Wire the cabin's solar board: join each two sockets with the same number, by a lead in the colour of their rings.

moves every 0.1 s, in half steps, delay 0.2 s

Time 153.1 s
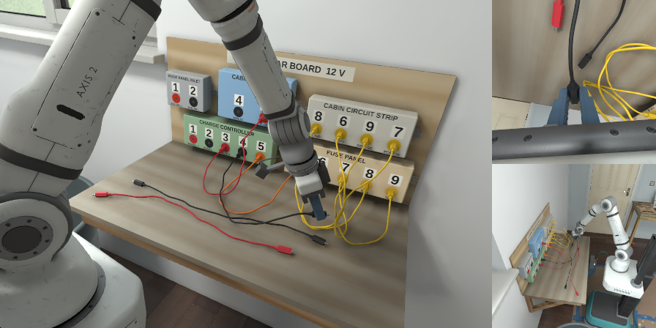C529 R545609400542591501496500600014e472487366

R409464554500474502500
R411468558500474502500
R414468562500472502500
R418468567502472502500
R426468573502474502500
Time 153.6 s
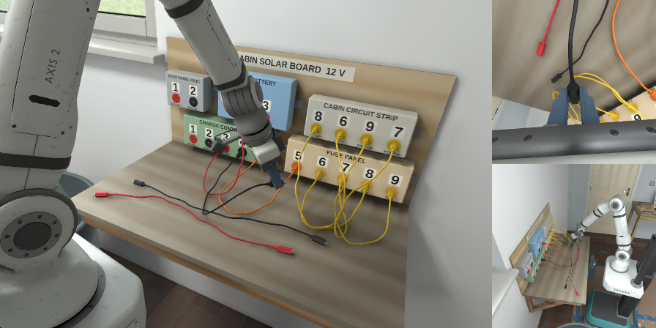C529 R520598413541591511472501596014e453478363

R435466580500474502500
R446464590500474502500
R454464597500474500500
R464464600500474500500
R473464604500472502500
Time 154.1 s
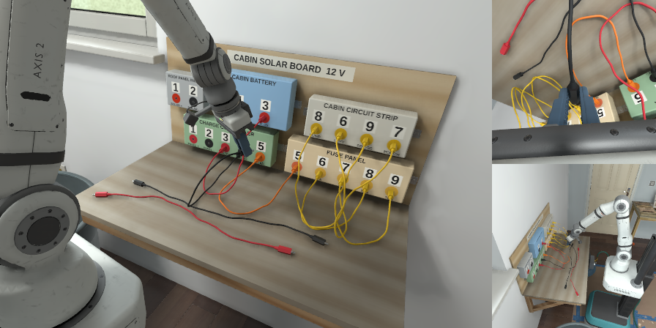C529 R502588434536591521450500586014e443475362

R479466608502472502500
R483472607502474500500
R487478607502474500500
R491486603502474500500
R494498597500474500500
